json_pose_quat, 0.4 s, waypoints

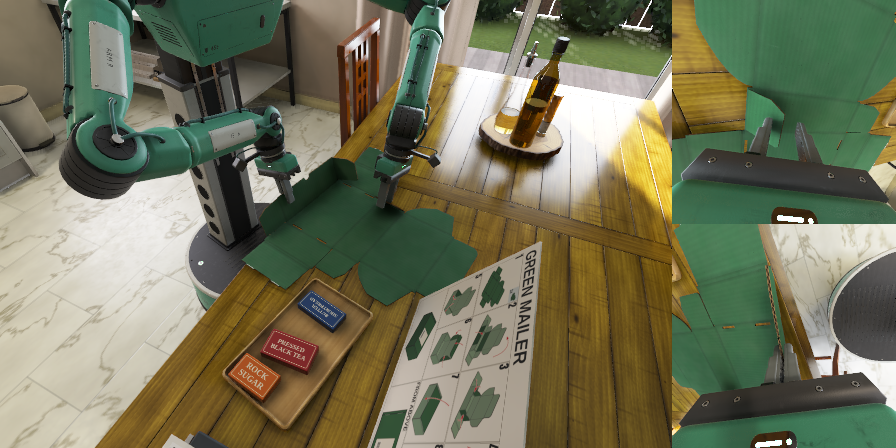R 377 -110 56, 29 1 -96, -95 -4 -29, 2. L 580 44 59, 2 -25 -97, 5 -97 25, 34. Base. Camera 932 -603 688, -44 55 -70, 77 63 1
{"right": {"position": [0.377, -0.110, 0.056], "rotation": [0.107, -0.715, 0.683, -0.103], "gripper": 0.002}, "left": {"position": [0.580, 0.044, 0.059], "rotation": [0.125, 0.992, 0.024, 0.005], "gripper": 0.034}, "base": [0.000, 0.000, 0.000]}

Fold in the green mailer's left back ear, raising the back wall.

{"right": {"position": [0.377, -0.110, 0.054], "rotation": [0.107, -0.716, 0.682, -0.101], "gripper": 0.000}, "left": {"position": [0.581, 0.034, 0.048], "rotation": [0.126, 0.992, 0.024, 0.006]}, "base": [0.000, 0.000, -0.001]}
